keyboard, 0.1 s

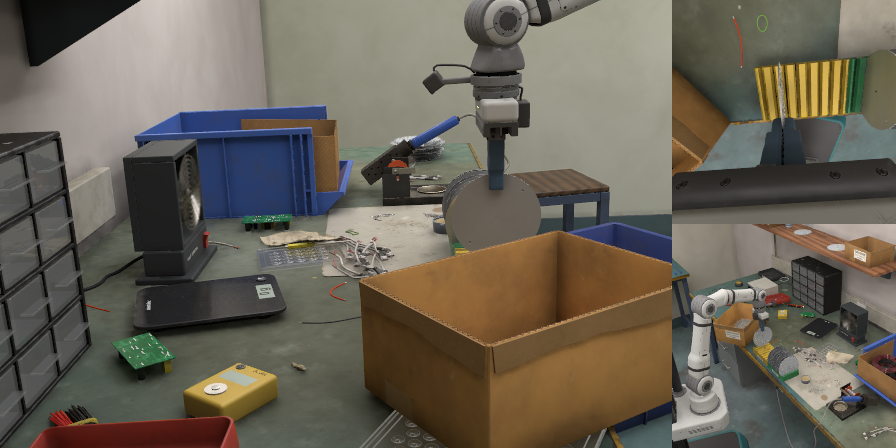R 215 260 1119, 0 100 1, 7 -1 100, 1. Camera 1201, -1 27 96, 100 5 0

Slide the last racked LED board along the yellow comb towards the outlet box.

> d2 w23 x1
